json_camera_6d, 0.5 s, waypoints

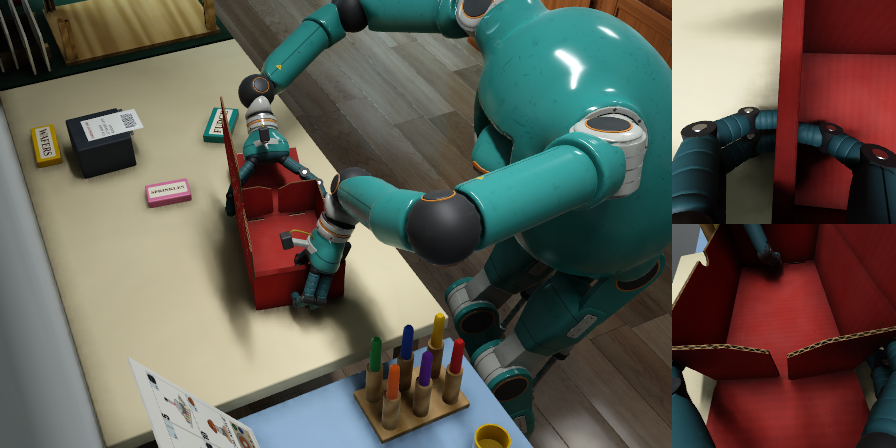R -116 -38 1523, 18 95 -26, -98 14 -14, 126, tips 0 -93 132, 12 86 138, -12 84 140. L -65 130 1380, -40 79 47, -24 -58 78, 5, tips 0 16 129, 12 -6 130, -12 -6 129. Base. Camera 1039, 1 -74 -67
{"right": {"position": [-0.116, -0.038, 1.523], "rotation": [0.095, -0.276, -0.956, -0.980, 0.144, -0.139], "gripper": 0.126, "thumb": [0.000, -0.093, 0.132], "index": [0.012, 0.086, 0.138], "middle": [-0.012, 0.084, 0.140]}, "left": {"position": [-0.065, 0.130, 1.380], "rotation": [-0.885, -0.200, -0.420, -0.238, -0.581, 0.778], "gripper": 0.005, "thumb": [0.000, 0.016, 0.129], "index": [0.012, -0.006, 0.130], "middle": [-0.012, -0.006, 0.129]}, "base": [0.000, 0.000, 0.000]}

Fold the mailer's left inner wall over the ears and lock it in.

{"right": {"position": [-0.116, -0.038, 1.521], "rotation": [0.099, -0.277, -0.956, -0.979, 0.146, -0.144], "gripper": 0.126, "thumb": [0.000, -0.087, 0.138], "index": [0.012, 0.081, 0.142], "middle": [-0.012, 0.077, 0.144]}, "left": {"position": [-0.066, 0.132, 1.383], "rotation": [-0.887, -0.200, -0.417, -0.238, -0.574, 0.783], "gripper": 0.000, "thumb": [0.000, 0.013, 0.129], "index": [0.012, 0.001, 0.125], "middle": [-0.012, 0.001, 0.125]}, "base": [0.000, 0.000, 0.000]}
